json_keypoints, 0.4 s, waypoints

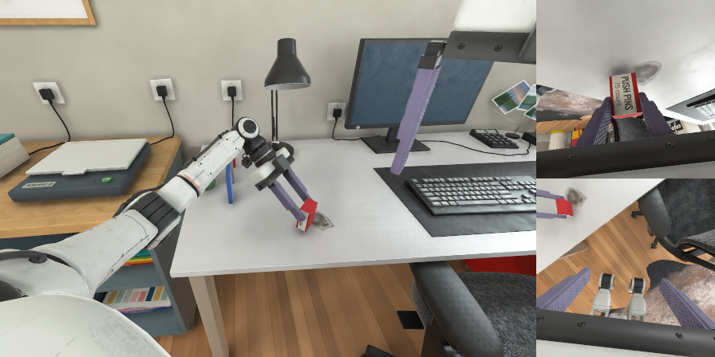R 440 16 347, 0 0 -100, 0 -100 0, 128. L 579 276 69, 12 -69 -71, 99 10 7, 49. Camera 139 55 494, 65 51 -56, 62 -78 0
{"right": {"points": [439.7, 15.5, 467.3, 439.7, 89.6, 347.4, 439.8, -58.4, 347.2]}, "left": {"points": [564.7, 358.9, 155.2, 613.2, 279.5, 72.0, 544.9, 272.9, 66.9]}}

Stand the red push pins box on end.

{"right": {"points": [439.8, 15.5, 467.2, 439.7, 89.6, 347.3, 439.8, -58.4, 347.2]}, "left": {"points": [563.6, 367.6, 132.1, 610.6, 283.0, 54.6, 548.9, 272.0, 54.5]}}
